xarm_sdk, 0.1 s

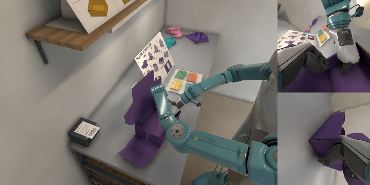R 511 -110 801, 58 -11 -81, 16 99 -2, 10, tips 15 33 124, 21 57 125, 4 59 125. L 547 -108 867, 6 -2 -100, -17 99 -3, 0, tips 12 -33 123, 21 -42 123, 5 -41 119. Base. Camera 279 606 1667, 38 -62 -68, -86 -50 -2
right.set_servo_cartesian([511.3, -110.2, 801.1, -178.8, 35.8, 171.6])
right.set_gripper_position(91)
right.move_thumb(15.2, 32.5, 123.7)
right.move_index(21.0, 56.6, 125.0)
right.move_middle(3.9, 58.9, 124.7)
left.set_servo_cartesian([547.4, -107.6, 867.4, -178.0, 3.3, -170.2])
left.set_gripper_position(0)
left.move_thumb(11.8, -32.6, 123.4)
left.move_index(20.7, -42.4, 122.7)
left.move_middle(4.8, -41.2, 118.9)
base.move(0.0, 0.0, 0.0)

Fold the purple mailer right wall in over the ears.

right.set_servo_cartesian([512.1, -113.4, 784.6, -177.9, 35.7, 171.8])
right.set_gripper_position(64)
right.move_thumb(15.7, 33.1, 123.5)
right.move_index(21.1, 53.1, 124.1)
right.move_middle(3.9, 58.9, 124.5)
left.set_servo_cartesian([545.0, -104.2, 846.2, -179.7, 2.0, -170.3])
left.move_thumb(11.5, -36.8, 121.8)
left.move_index(22.1, -49.6, 124.2)
left.move_middle(3.7, -49.9, 124.5)
base.move(0.0, -0.2, 0.0)
